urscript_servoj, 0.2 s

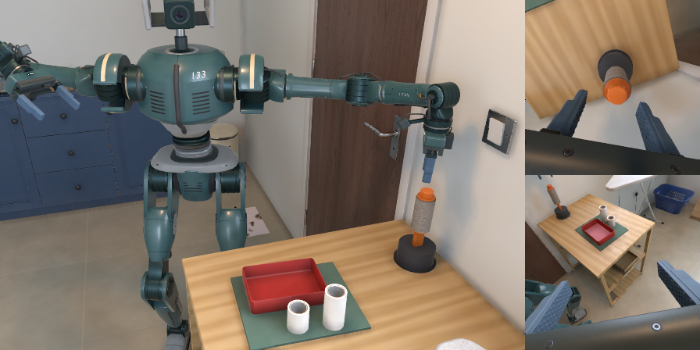R joints 73 102 -47 125 -37 64 -47, 336 -267 457, 35 75 -56, 93 -36 10, 110. L joints 62 85 -45 60 -99 104 -133, 343 684 294, 0 -2 -100, -96 28 -1, 63. Torso joints 424. Base. Camera 1453 278 859, -89 -2 -46, -2 100 0
servoj([1.2817, 1.7844, -0.8219, 2.1782, -0.6372, 1.1243, -0.8172]) # right
rq_move(0) # right
servoj([1.0892, 1.4911, -0.7889, 1.0516, -1.7338, 1.8189, -2.3264]) # left
rq_move(108) # left
set_torso([0.424])
set_base([0.000, 0.000, 0.0000])

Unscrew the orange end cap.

servoj([1.0948, 1.4758, -0.7871, 1.0250, -1.7622, 1.8098, -2.3510]) # left
